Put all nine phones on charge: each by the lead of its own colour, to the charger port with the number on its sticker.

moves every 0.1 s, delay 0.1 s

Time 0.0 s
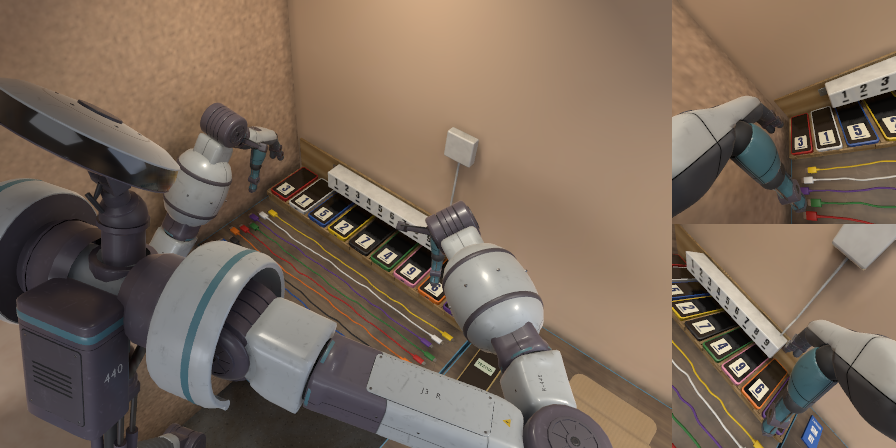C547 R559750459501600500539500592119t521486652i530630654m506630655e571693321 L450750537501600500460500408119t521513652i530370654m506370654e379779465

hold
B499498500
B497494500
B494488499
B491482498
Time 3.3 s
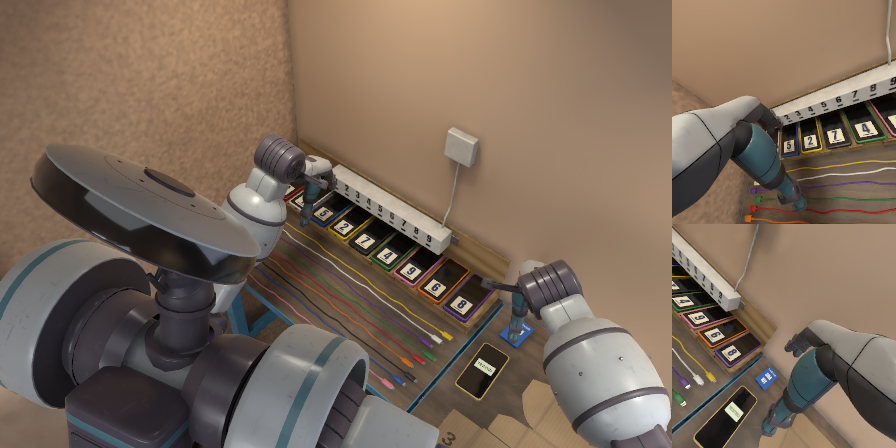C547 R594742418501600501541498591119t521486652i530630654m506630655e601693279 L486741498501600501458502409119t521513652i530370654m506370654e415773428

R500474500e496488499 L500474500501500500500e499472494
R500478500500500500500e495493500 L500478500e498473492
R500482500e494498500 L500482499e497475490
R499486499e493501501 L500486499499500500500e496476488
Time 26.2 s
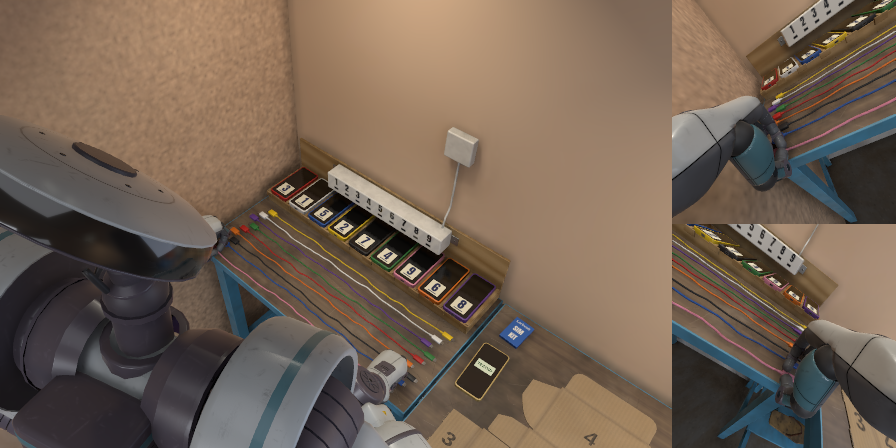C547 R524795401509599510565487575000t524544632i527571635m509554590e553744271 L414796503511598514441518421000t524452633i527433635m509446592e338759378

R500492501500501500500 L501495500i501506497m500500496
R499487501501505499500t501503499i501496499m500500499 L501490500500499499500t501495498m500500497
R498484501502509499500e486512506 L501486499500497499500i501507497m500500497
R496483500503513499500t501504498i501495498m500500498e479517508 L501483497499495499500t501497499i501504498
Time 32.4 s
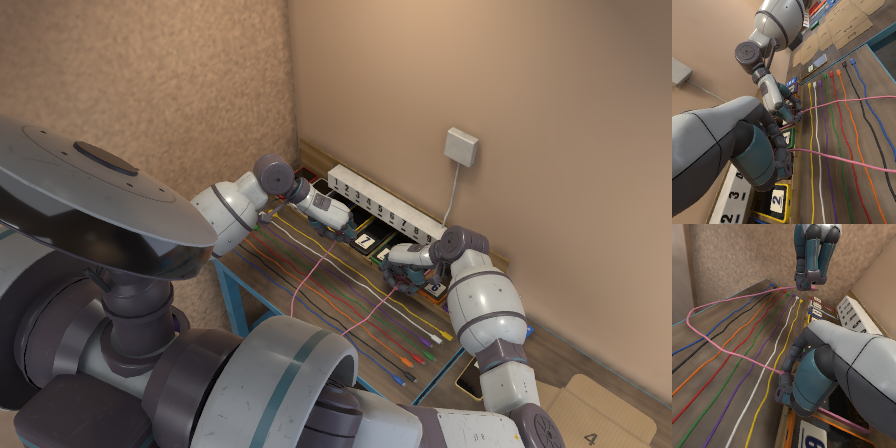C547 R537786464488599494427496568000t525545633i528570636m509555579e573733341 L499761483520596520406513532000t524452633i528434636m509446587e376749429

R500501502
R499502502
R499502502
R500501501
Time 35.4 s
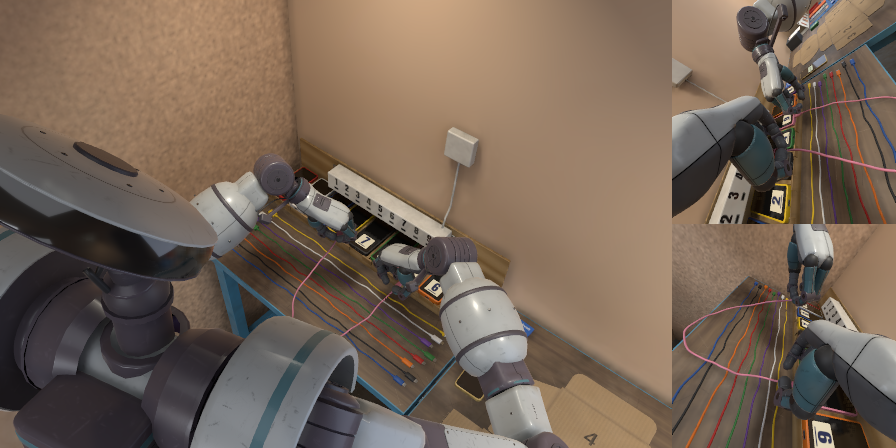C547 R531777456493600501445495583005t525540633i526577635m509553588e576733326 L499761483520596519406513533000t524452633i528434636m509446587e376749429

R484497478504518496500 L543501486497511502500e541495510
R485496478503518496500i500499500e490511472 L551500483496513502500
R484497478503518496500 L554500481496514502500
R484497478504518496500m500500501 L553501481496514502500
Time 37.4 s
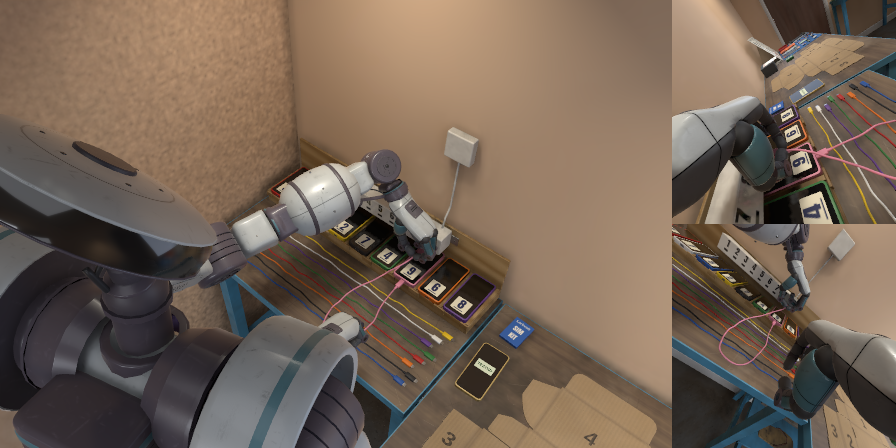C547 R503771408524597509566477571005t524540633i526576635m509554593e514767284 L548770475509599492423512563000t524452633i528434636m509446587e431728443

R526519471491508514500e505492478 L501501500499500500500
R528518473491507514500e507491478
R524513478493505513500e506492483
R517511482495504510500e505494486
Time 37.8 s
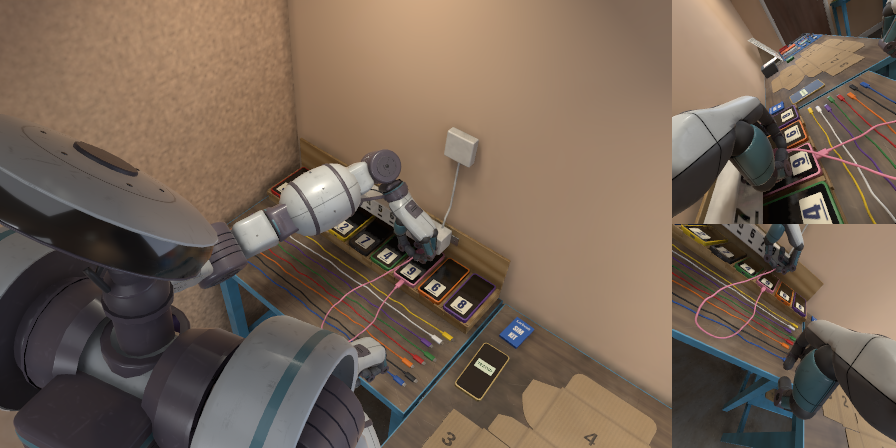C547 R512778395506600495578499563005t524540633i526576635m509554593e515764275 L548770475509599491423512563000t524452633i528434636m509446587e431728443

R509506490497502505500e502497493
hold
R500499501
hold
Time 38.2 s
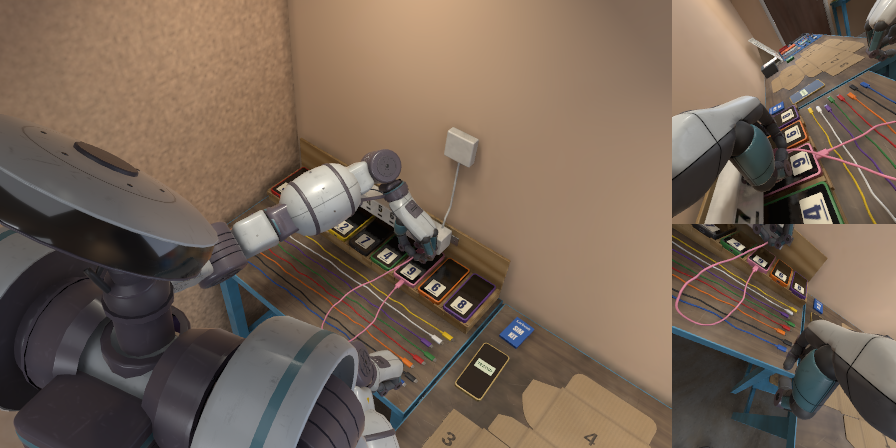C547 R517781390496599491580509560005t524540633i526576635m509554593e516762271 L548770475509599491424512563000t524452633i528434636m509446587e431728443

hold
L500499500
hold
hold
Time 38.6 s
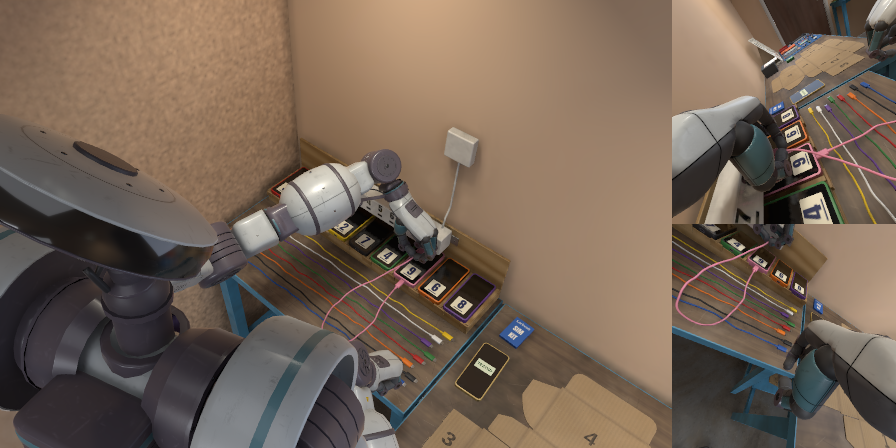C547 R517781390496599490580509560005t524540633i526576635m509554593e516762271 L548770475509599491424512563000t524452633i528434636m509446587e431728443

L501500503498499502500
L501500506497498503500
L503500506
L503502503499500501500
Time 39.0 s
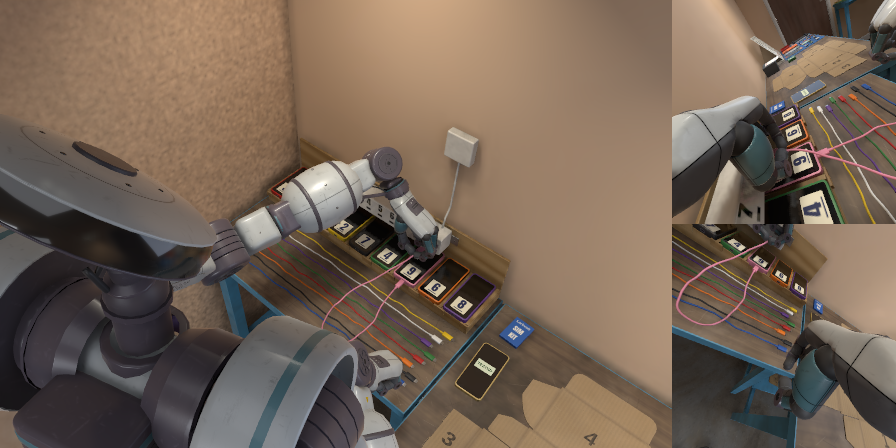C547 R517781390496599490580509560005t524540633i526576635m509554593e516762271 L548770476506599489422512562000t524452633i528434636m509446587e433726443

L502501501
L501500501
L501499501
L500498501
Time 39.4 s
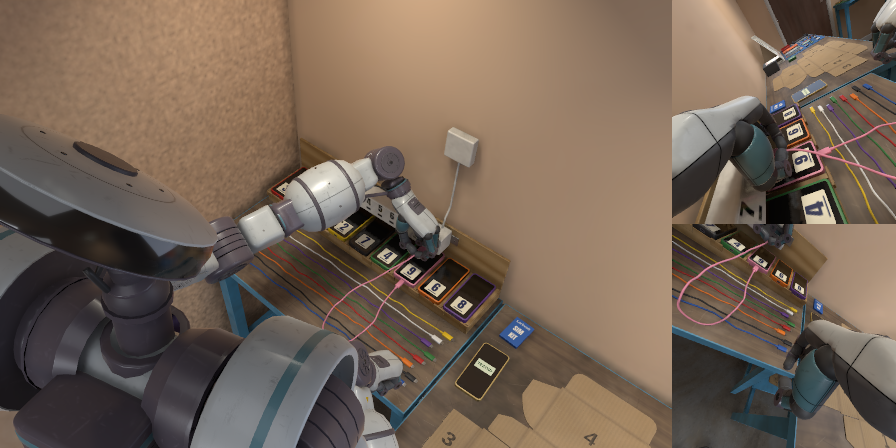C547 R517781390496599490580509560005t524540633i526576635m509554593e516762271 L549771477506599488422512562000t524452633i528434636m509446587e435725443

L500498502
L499498502
L500499501
L501501500
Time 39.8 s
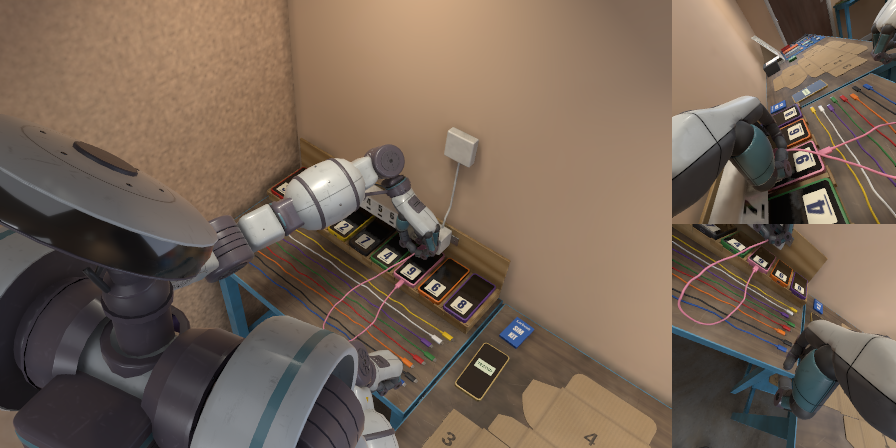C547 R517781390496599490580509560005t524540633i526576635m509554593e516762271 L549770478506599488422512562000t524452633i528434636m509446587e435724444

L502503499
L502503500
L501501501
L501498502
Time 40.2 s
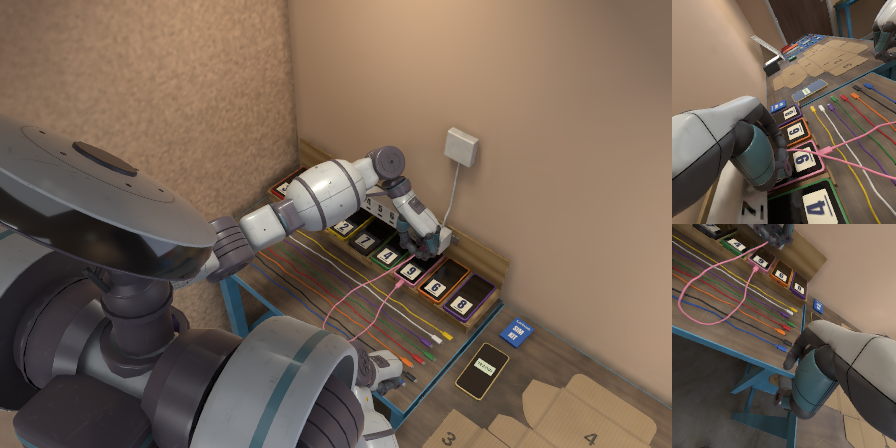C547 R516781390496599490580509560005t524540633i526576635m509554593e516762271 L549771477506599488422512562000t524452633i528434636m509446587e435724444

L501498502t501496498i501505497
L502499502
hold
hold
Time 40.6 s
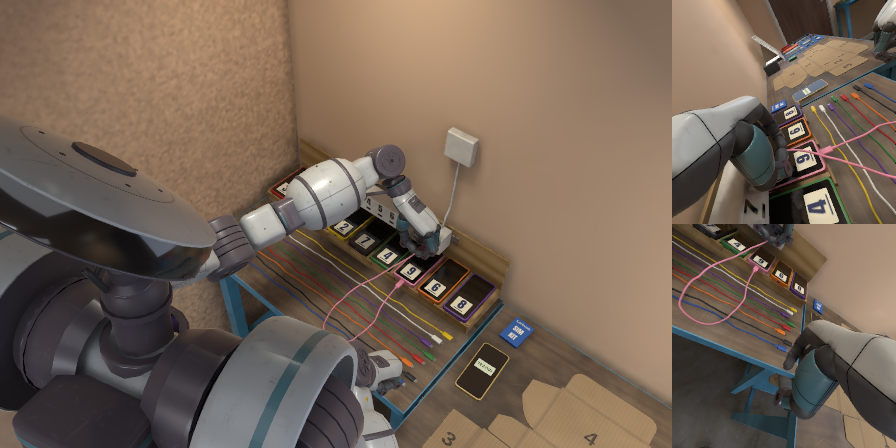C547 R516781390496599490580509560005t524540633i526576635m509554593e516762271 L549771478506599488422512562000t524452633i528434636m509446587e436724444

hold
L504500501501502499500t500497499i500504498
L506499501502505498500
L507499500502507497500
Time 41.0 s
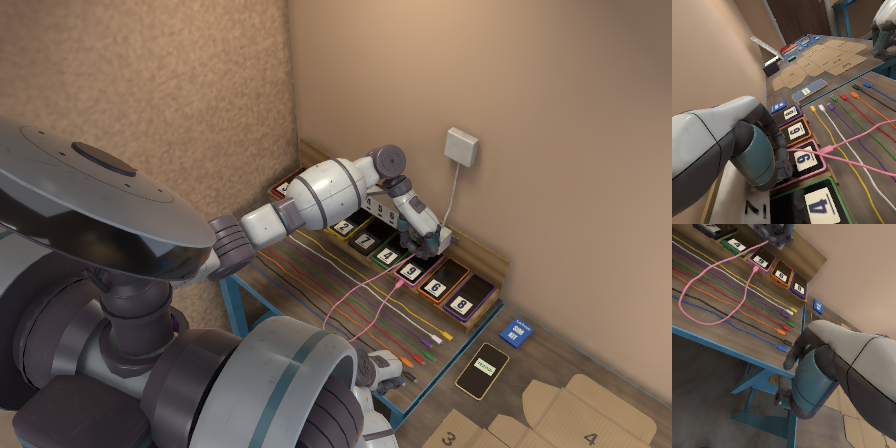C547 R516781390496599490580509560005t524540633i526576635m509554593e516762271 L550771478506599489424512564000t525453633i528434636m509446587e436723444

L507499500502507497500
L506500501502505499500
L504499502501502500500
R501501500 Lt498494498i501505497
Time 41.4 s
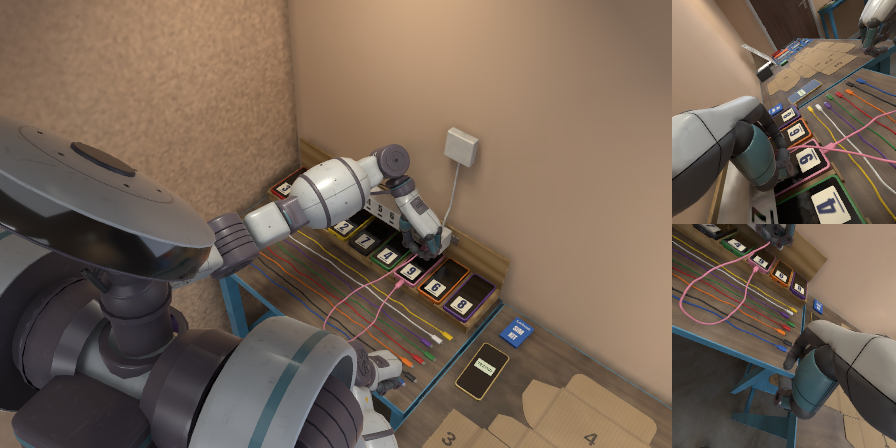C547 R516781390496599490580509560005t524540633i526576635m509554593e516762271 L551771477508599491429512570000t527453633i528434636m509446587e438722444

hold
Lt498493497i501506496m500500499
hold
hold
L505499503500501500500t499492496i502508495m500500499
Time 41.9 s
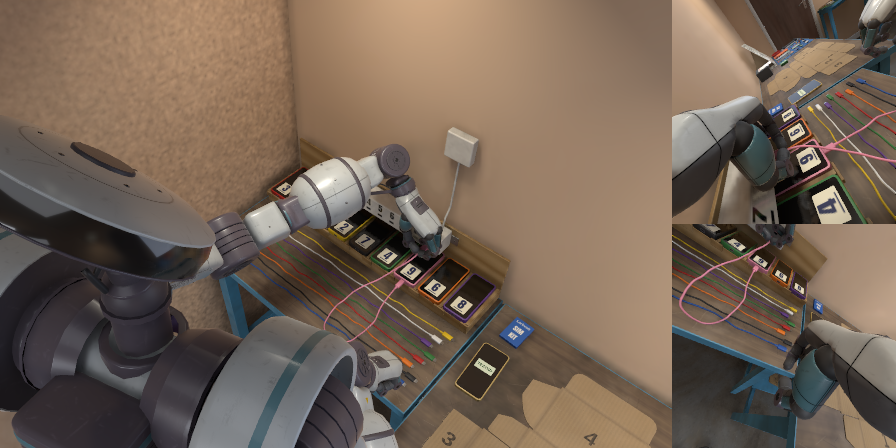C547 R516781390496599490580509560005t524540633i526576635m509554593e516762271 L551770477508599491429512570000t527453633i528434636m509446586e438722444

L508499505t499491496
L510498507501502499500
L511499508501502499500t497490495i501509494e511484505
L509500507t497490495e509486505
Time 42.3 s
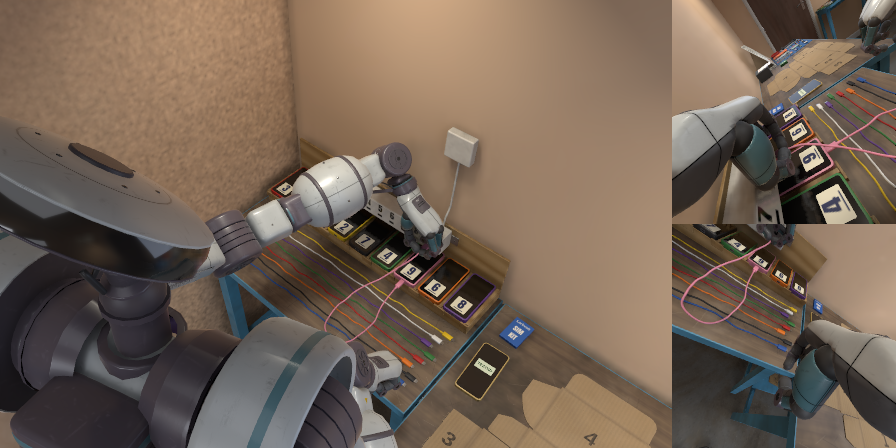C547 R516781390496599490580509560005t524540633i526576635m509554593e516762271 L553770478509599492431512571000t529453633i529434636m509446586e440720444

Lt497489495i502510494e506491503
Lt497489494i502511493
Lt497488494m500500499
hold
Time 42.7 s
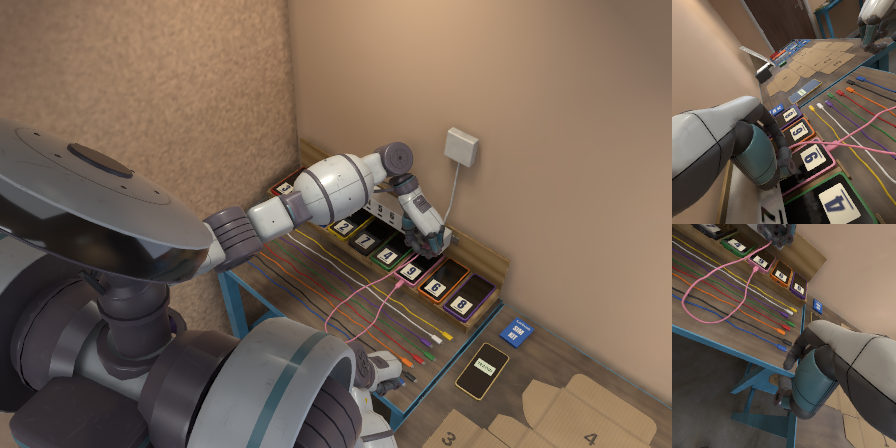C547 R516781390496599491580509560005t524540633i526576635m509554593e516762271 L553770478509599492432512572000t529453633i528434636m509446585e441718445

Lt497487493i503512492
hold
L506500506i503513492
L503500503t497491495i502507494m500500501
L500500500t495500498i500497498m500500503
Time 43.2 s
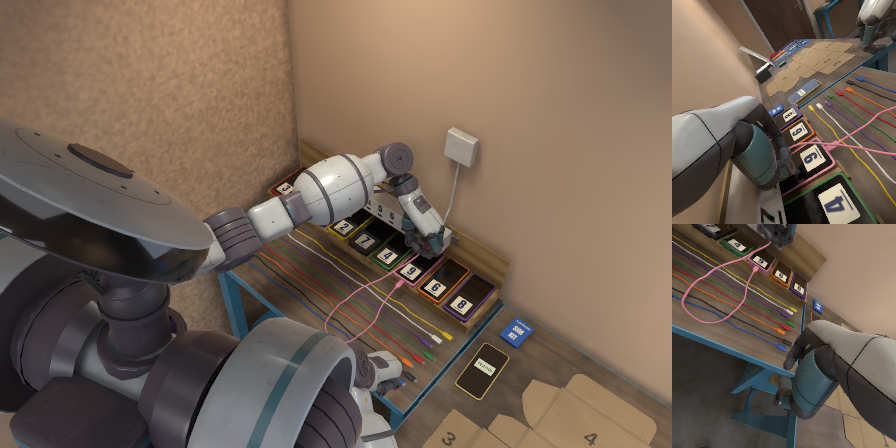C547 R516781390496599491580509560005t524540633i526576635m509554593e516762271 L553770478509599492432512572000t529453633i528434636m509446585e441718445

L499500500t495506500i499490499
L500498499t495508500i498490500m500500503
L498487497t495508501m500500503
L495479494500498499500t497506501m500500503
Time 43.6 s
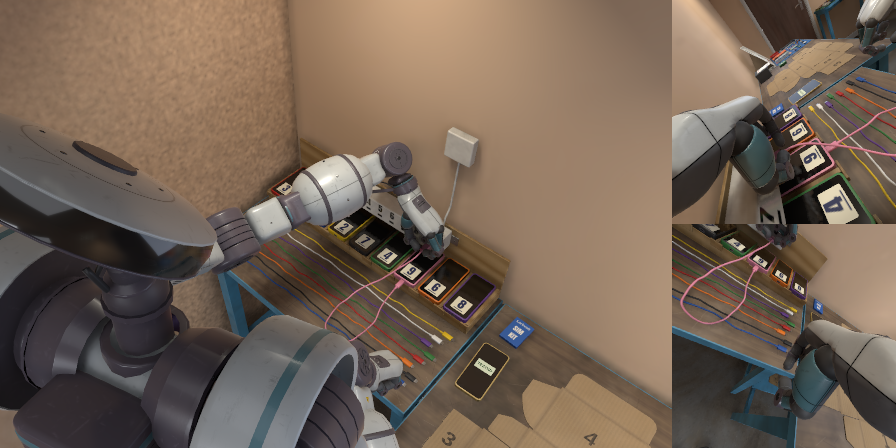C547 R517781390496599490580509560005t524540633i526576635m509554593e516762271 L553769478509599492431512572003t525458633i527425635m509446588e439719445

L489481490500492496500t499502500m500500503
L484491484499487493500t501499500m500500503
L481497482499484491500
L481498482500484490500
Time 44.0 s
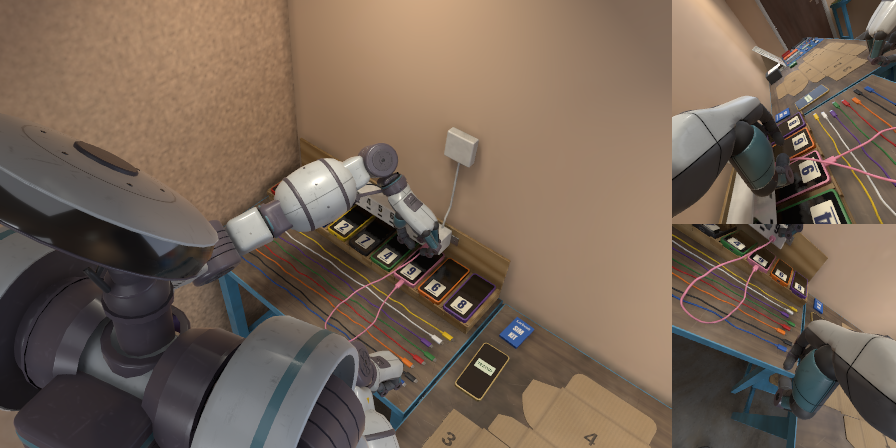C547 R517782390496599490579509560005t524540633i526576635m509554593e516762270 L548763473517598494423517562006t524461633i526423635m509446592e427728444

L482500481500483490500e450534481
L483502481499483491500e447526485
L483501481499484490500e450524483
L482501480499484490500e456527473
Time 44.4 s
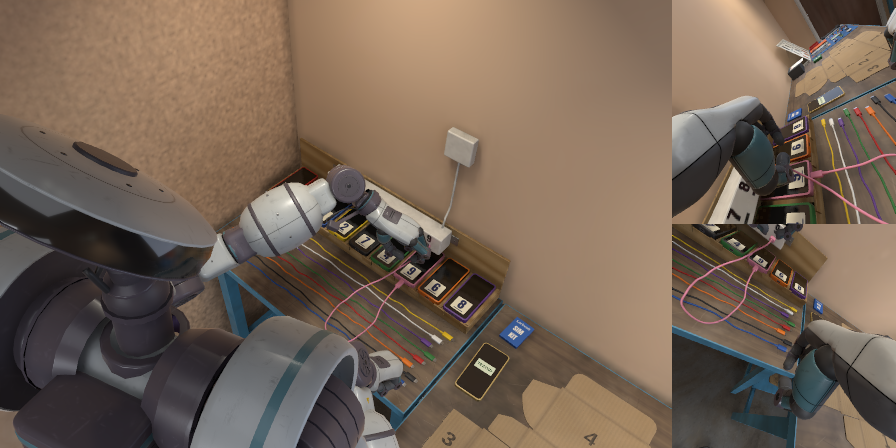C547 R517781390496599490579509560005t524540633i526576635m509554593e516762271 L541762466531595500413528541005t524460633i526423635m509446593e406742437

L482502480499484490500
L483500480500484490500
L482502481500483491500
L482502481500483491500
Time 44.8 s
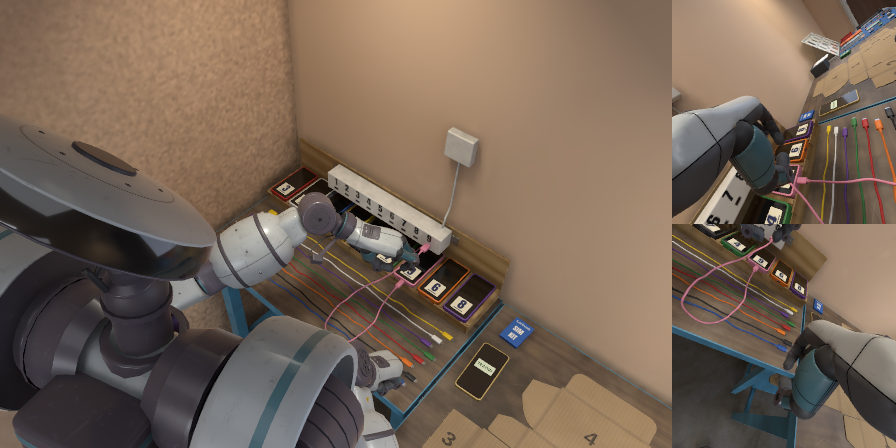C547 R517781390496599490579509560005t524540633i526576635m509554593e516762271 L534762458543590508411541520005t524460633i526423635m509446593e389753424

L480501483500483491500
L477502484499484491500e478525442
L474502486498484491500
L470503489498483492500
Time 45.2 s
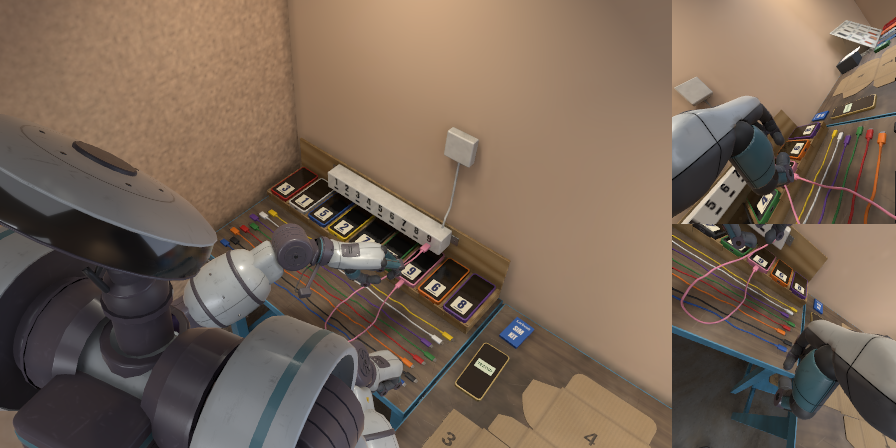C547 R517781390496599490579509560005t524540633i526576635m509554593e516762271 L525762452551584518415552497005t524460633i526423635m509446593e378764403

L463502495497483493500
L456503501495484494500
L451504507493485495500
L448505511493487496500e475500460
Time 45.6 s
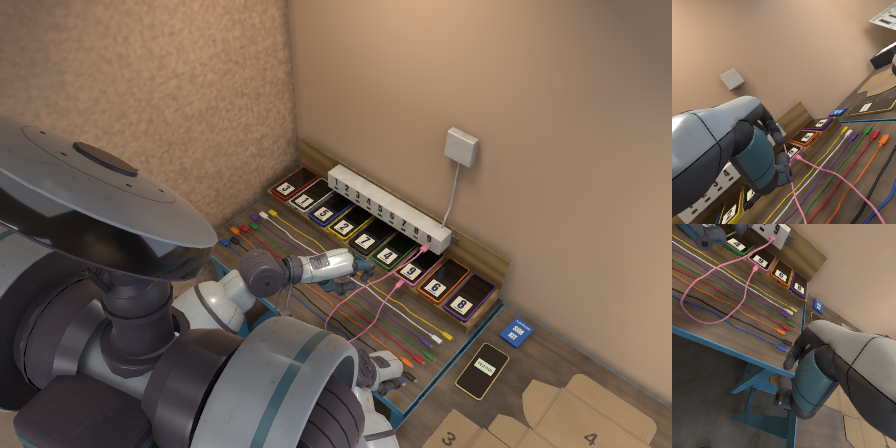C547 R517781390496599490579509560005t524540633i526576635m509554593e516762271 L509763451554580525424560474005t524460633i526423635m509446593e369770377

L447505514493488497500e475497465
L448505514492488497500e476496468
L448504514492488496500e477494470
L447506513492488497500
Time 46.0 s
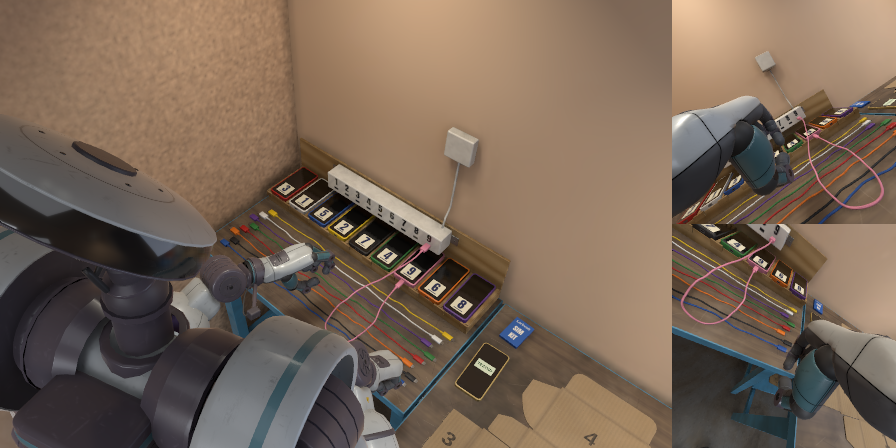C547 R517781390496599490579509560005t524540633i526576635m509554593e516762271 L486764456555580525434560454005t524460633i526423635m509446593e358769362

L447504514492488497500
L448504514492488497500
L448505514492488497500
L448505514492488497500e489494474
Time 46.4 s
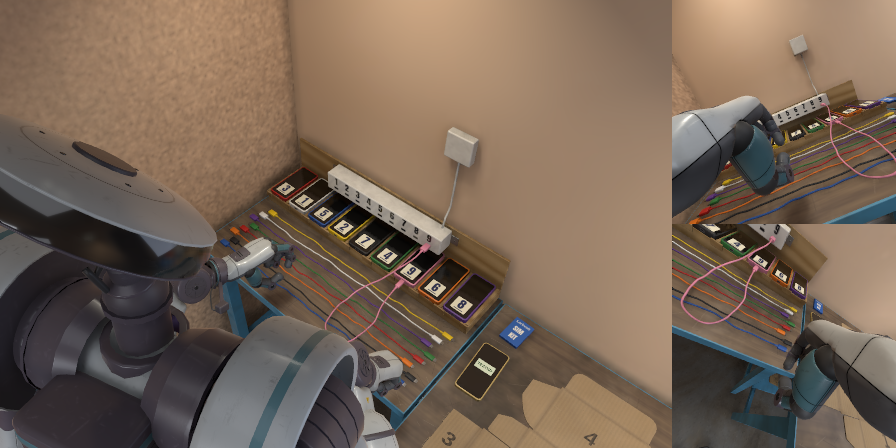C547 R517781390496599490579509560005t524540633i526576635m509554593e516762271 L463766462554580525446556437005t524460633i526423635m509446593e348765351

L448504515492488498500
L448505516492489499500
L450507519492491504500
L453510523491493509500
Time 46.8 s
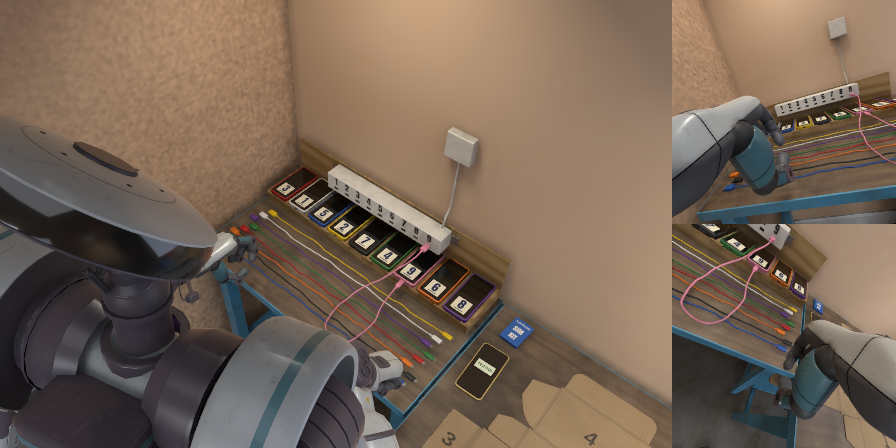C547 R517781390496599490579509560005t524540633i526576635m509554593e516762271 L441768468553581524459549423005t524460633i526423635m509446593e342762343

L460510525491496514500e492499527
L467511525491498516500
L473511525491500518500
L476510524492502518500
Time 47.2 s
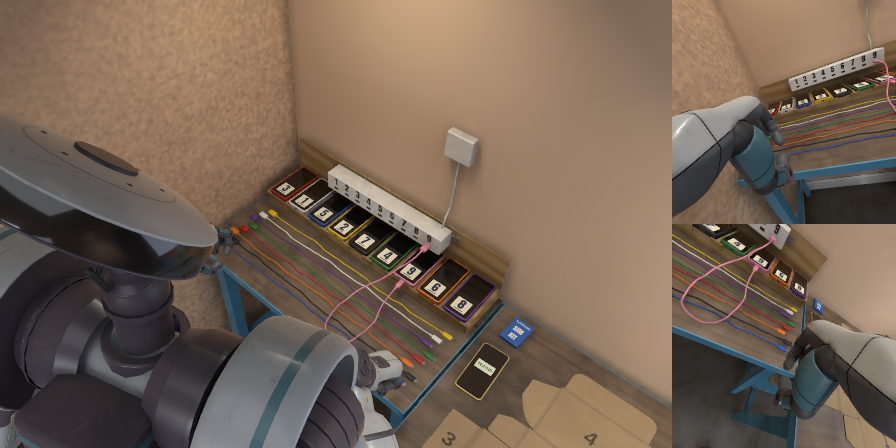C547 R517781390496599490580509560005t524540633i526576635m509554593e516762271 L424773478535593515456530416005t524460633i526423635m509446593e336761352

L477510523492502518500
L477511522492502518500
L478510522492502518500
L478510521492502517500
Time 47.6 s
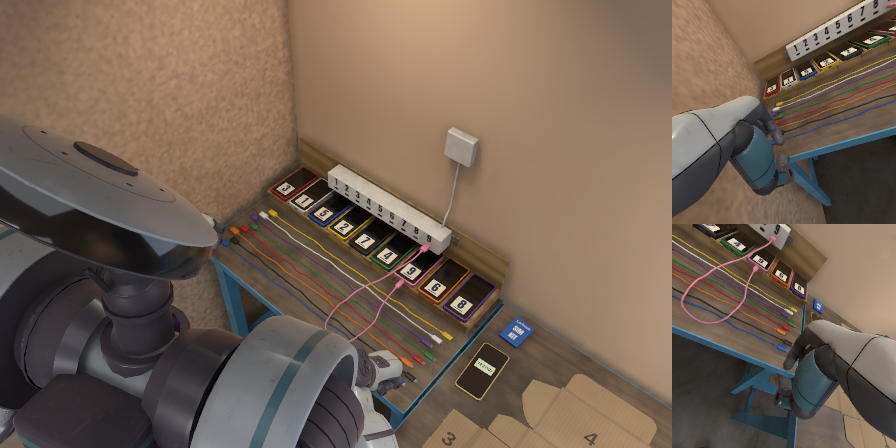C547 R517781390496599490580509560005t524540633i526576635m509554593e516762271 L413778487510599503448508415005t524460633i526423635m509446593e330756372

L482509518494501514500
L486506514495501510500
L492503507497501506500
hold
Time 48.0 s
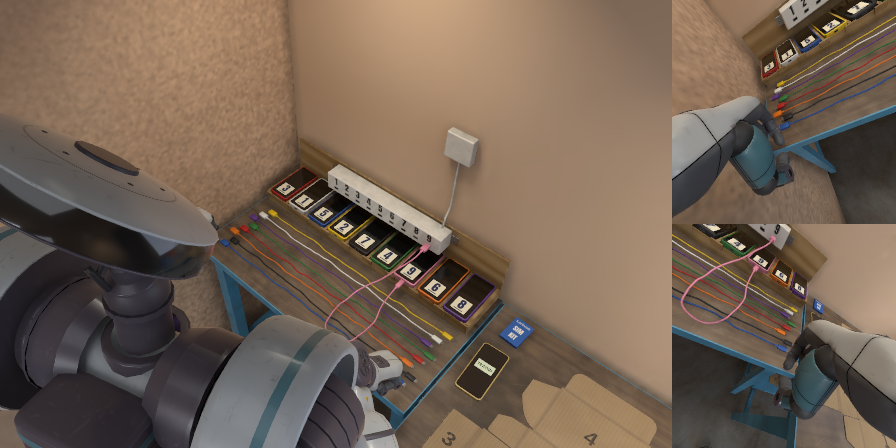C547 R517781390496599490580509560005t524540633i526576635m509554593e516762271 L405782494492599494446490416005t524460633i526423635m509446593e328751387

hold
hold
hold
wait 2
R501500506t500499500i500502500 L506500501t500502500i500498500
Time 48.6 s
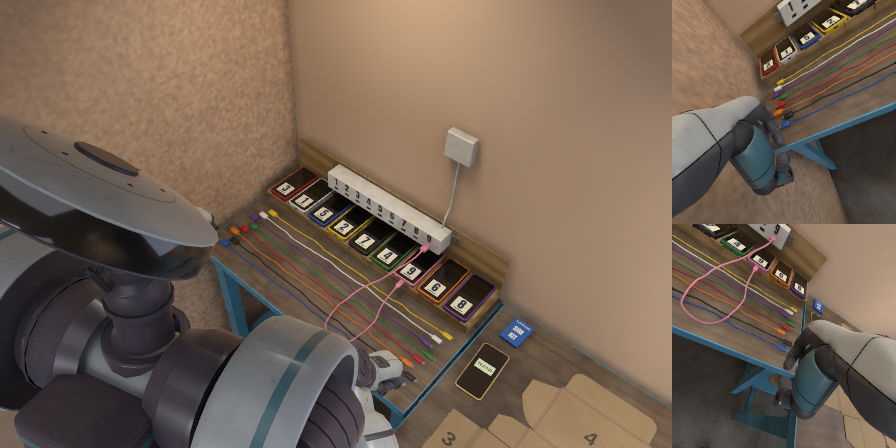C547 R517781390496599490580509560005t524540633i526576635m509554593e516762271 L405782494491599494446490417005t524460633i526423635m509446593e328751389

R503500512t500495500i500506500 L513500502t500505500i500495500
R505501518t500492500i499509500 L520501504t500509501i499492500
R506501522t500490500i499510500 L524502504t500511502i499490500
R506501525t500489500i498510500 L526502505t500511501i498489500e522508509
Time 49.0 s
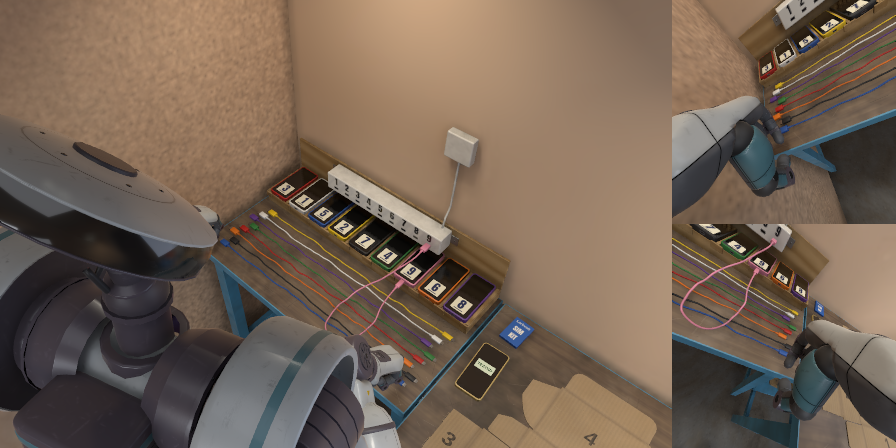C547 R518781394496599490580509560012t524535633i526582635m509554593e516764276 L410782494491599494446490417012t524465633i526418635m509446593e331752391

R506502524t499489505i498510504 L526503504t499511505i498489505
R505508517t496489511i497509510 L520507504t498511510i498493509
R502514509t496490515i498507513 L512514501t496510514i497491514
R500513504t499491514i498508513 L505514501t498508512i498493512
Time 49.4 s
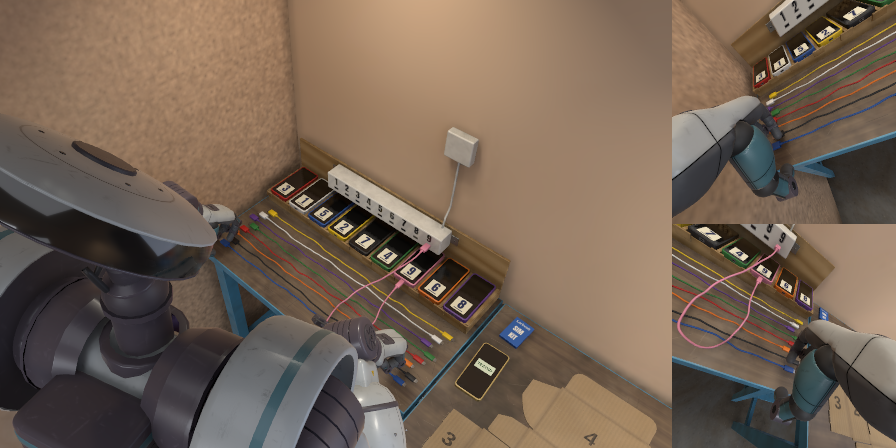C547 R520783404496599490580509560033t523521639i523595641m509554593e516766285 L420784496491599493446489417034t523480640i523404641m509446593e339755395

R500510501e502499496 L501511500
R500509500t501498503 L500509500t501501503i500498503
R500507499 L500507499
R497504495 L496503494
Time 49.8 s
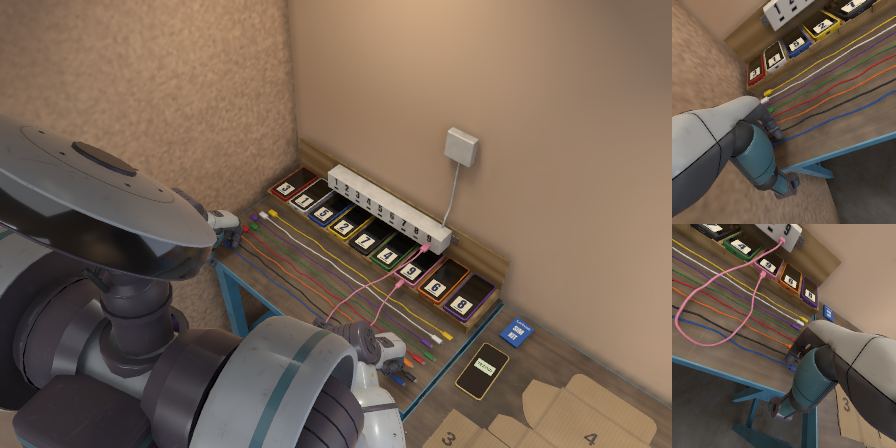C547 R520788405496599490580509560046t522512653i521604654m509554593e516766284 L421789496491599493446489417045t521487652i521397653m509446593e341756394

R494502489 L492502488t500501500
R492502485 L490501485i500501500
R492502486 L491501486
R495502492i500498500 L495501492i500503500
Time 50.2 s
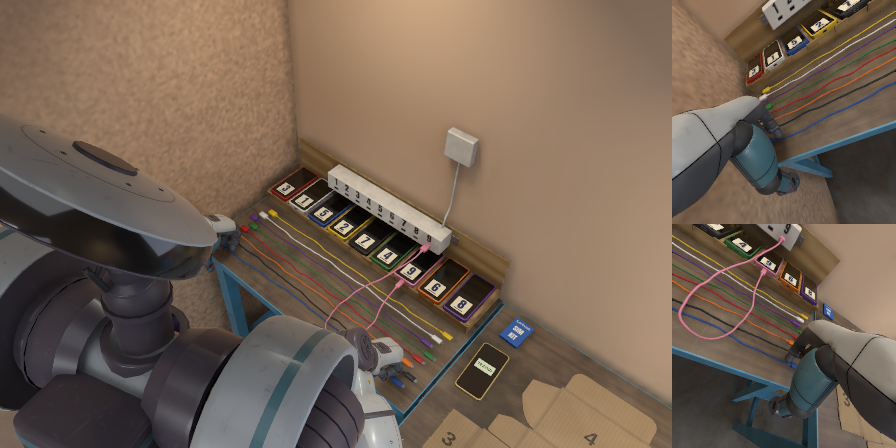C547 R518789402497600491579508560047t522513652i521605654m509554593e515765280 L419790493491599494446490417046t522487652i521395653m509446593e338756389

Ri500497500
R500502500
hold
hold
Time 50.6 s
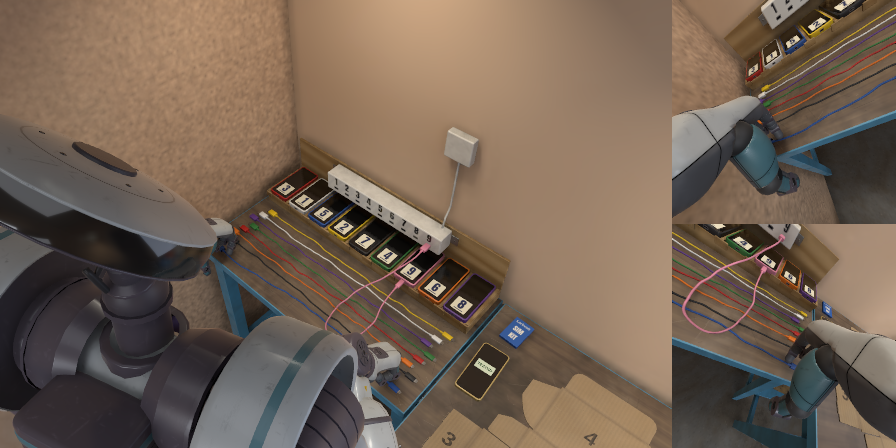C547 R517789400497600491580508560046t522513652i521604653m509554593e514765278 L418790491491599494446490417046t522488652i521397653m509446593e336756388

R501497499t500500499i501497497 L499496501500500500500t500500499i501502497
R502493500500500500500t500504494i501494491 L499492503501500499500t500496494i501505491
R505493499503501498500t502508486i502493486 L498492507503500497500t501492486i502507486
R506497497506501496500t503510483i503492486 L494497510504499495500t502490483i502508486
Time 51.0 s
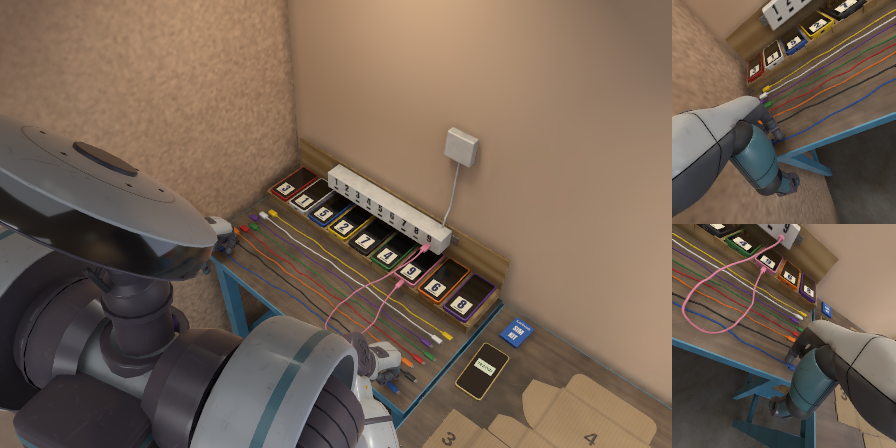C547 R517787400497600491579508560042t522514651i522599650m509554593e515765278 L418788491492600495446491416042t522486651i522401649m509446593e336756388

R506501495507501495500t502508487i503492491e505491479 L492501510505499493500t502491487i502508491
R505502494506500495500t500508494i501491496 L492502509505499493500t501491494i502509496
R504502495505500496500t500509498i501490499 L494502507504500495500t500490498i501509499
R502502497504500497500t500508500i501490500 L495503505503500497500i501510500
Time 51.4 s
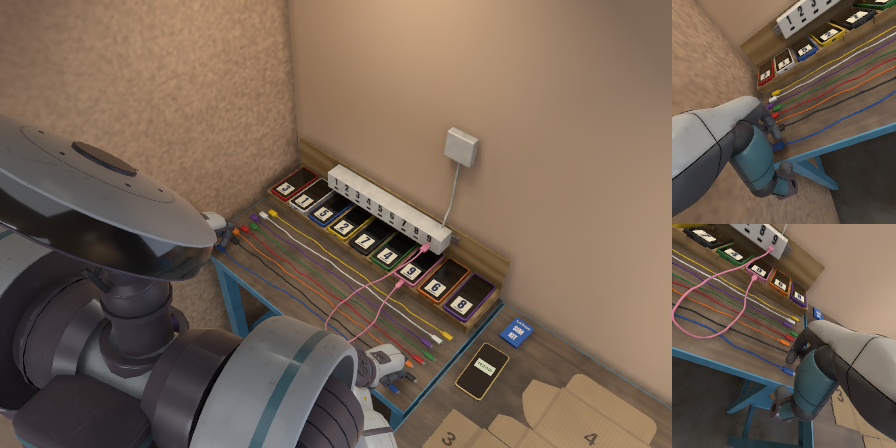C547 R520787398503600500580497560025t524526634i525588635m509554593e516762271 L415788496501600501446501416024t524473634i525412635m509446593e334755384

R501501499t500505500i501495500 L497501503i500505500
Rt500505500i501495500 L499501501t500495500i500505500
Rt500502500i500499500 Lt500498500i500501500
Rt501501498i501493498m500500498 Lt501501499i501505499m500500499
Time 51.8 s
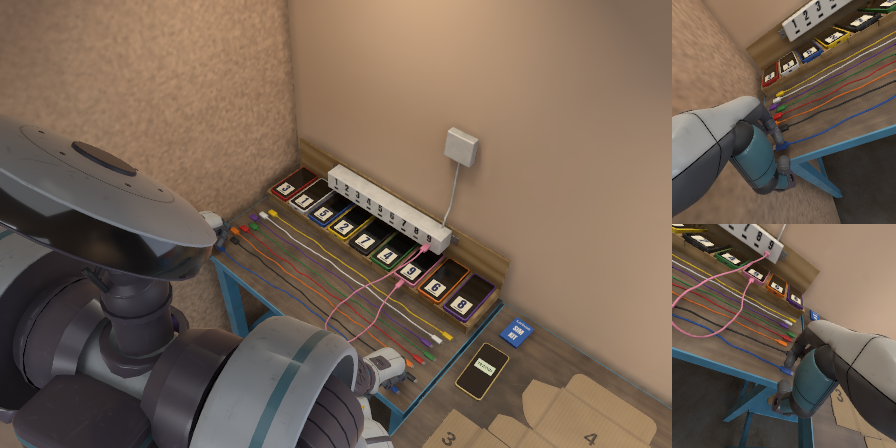C547 R521787398506600504580493560012t524535634i526579635m509554593e516761268 L414788497503600504447505416011t524465633i526421635m509446593e333755383

Rt500498500i500499500m499500500 Lt500502500i500501500m500499500
Rt500501500 L500500500t500498500m500500501
Rt500501500i500499500m500500501 Lt500496500m500500501
Rt500509497i501492497m501500497 Lt500498500
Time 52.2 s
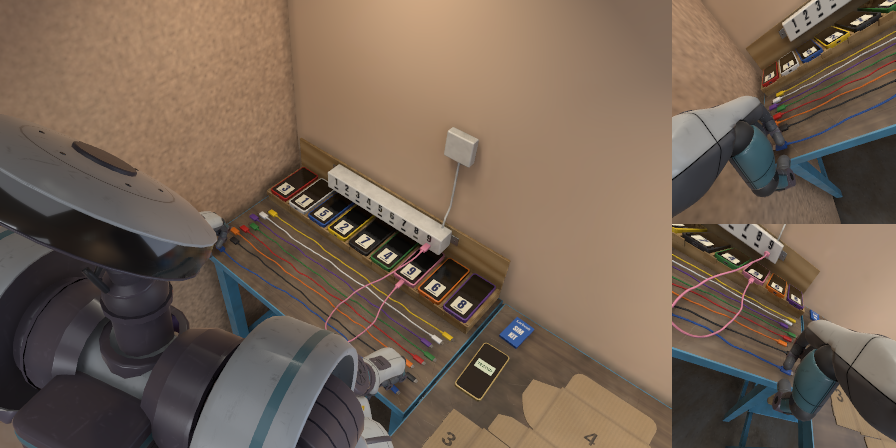C547 R521787398506600503580493560010t524535633i527576635m508554593e516761268 L414788497503600504447505416010t524465633i526423635m509445593e333755383

Rt500501500i500501500m501500500 Lt500496498i501506498m500500498
Rt500501501i500502501m500500501 Lt500499500i500501500m500500499
R502501501i499505502 L501501501501500499500t500499500i500501500
R508506504500498500500 L506506506502503498500t500500501i500497501m500500501
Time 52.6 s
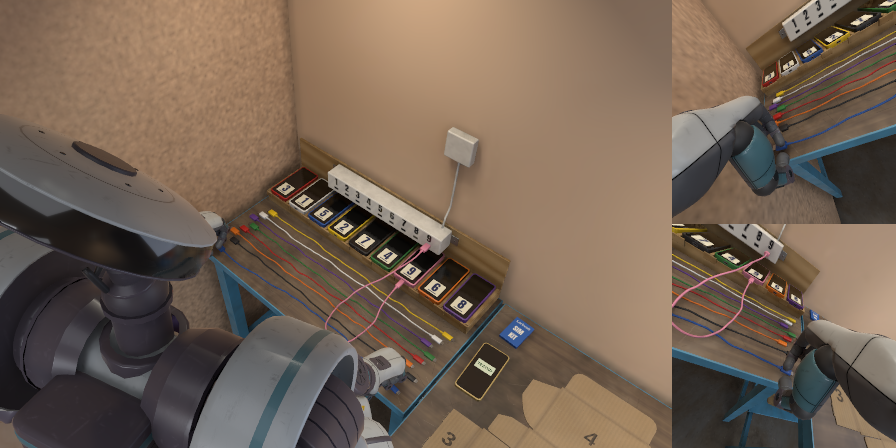C547 R521787398506600503580493560005t524539633i527575634m509554592e516761268 L414788497503600504447505416004t524461632i527426634m509446592e333755383

R515511507500495500500 L510511511503506498500
R518514509500494501500 L511514513503506498500
R517514508501494501500 L510514511502505498500
R510513504 L506513506502503499500
